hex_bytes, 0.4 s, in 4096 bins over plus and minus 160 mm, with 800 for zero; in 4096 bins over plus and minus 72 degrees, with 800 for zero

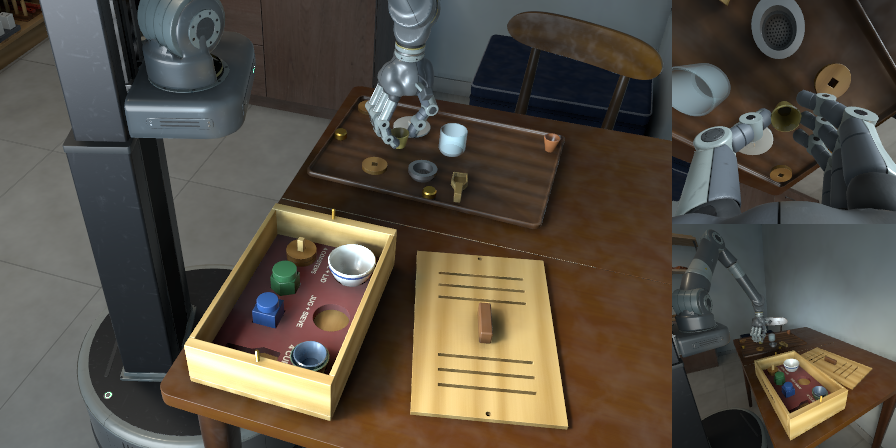R 146 878 1366, -3 100 -1, -95 -4 -31, 36, tips 0 -28 175, 30 25 177, 0 31 179, -30 25 177. Base. Camera 936, 0 64 77, 100 -1 0

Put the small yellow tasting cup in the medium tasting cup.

AA09D55458057F98E0DBA8007C481880080F81080082680F80081380F800800800
